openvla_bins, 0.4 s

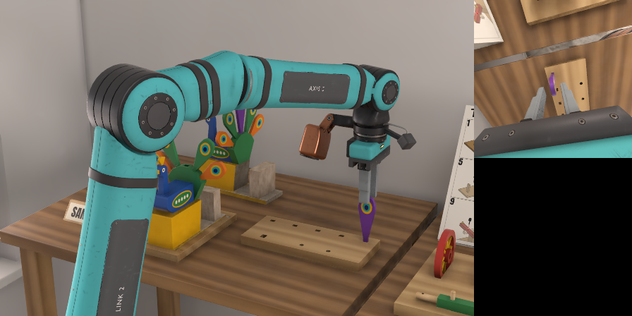R 269 74 1620, 1 94 34, -50 30 -81, 30. Base. Camera 745, -1 -94 -34

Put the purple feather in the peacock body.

128 140 132 128 128 128 70 128 128 128
